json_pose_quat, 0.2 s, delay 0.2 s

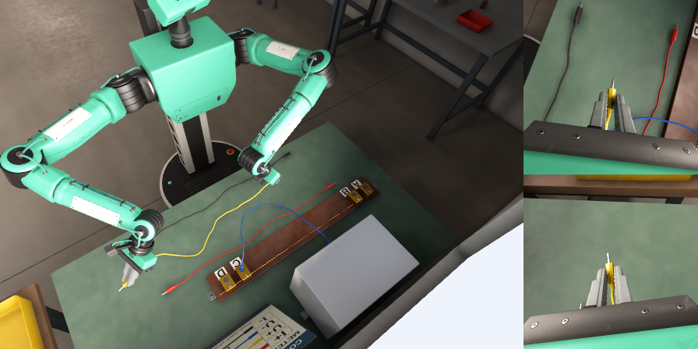R 606 -519 97, 20 -61 -77, -95 -30 0, 12. L 550 64 85, -1 46 -89, 98 16 7, 12. Base. Camera 1062 -358 1088, -46 32 -83, 56 83 1
{"right": {"position": [0.606, -0.519, 0.097], "rotation": [0.200, 0.759, -0.555, 0.276], "gripper": 0.012}, "left": {"position": [0.550, 0.064, 0.085], "rotation": [0.155, -0.623, -0.745, -0.179], "gripper": 0.012}, "base": [0.000, 0.000, 0.000]}

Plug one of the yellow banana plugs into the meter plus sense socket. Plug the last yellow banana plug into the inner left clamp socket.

{"right": {"position": [0.628, -0.423, 0.125], "rotation": [0.174, 0.808, -0.481, 0.294], "gripper": 0.000}, "left": {"position": [0.575, 0.090, 0.121], "rotation": [0.070, -0.604, -0.784, -0.125], "gripper": 0.000}}
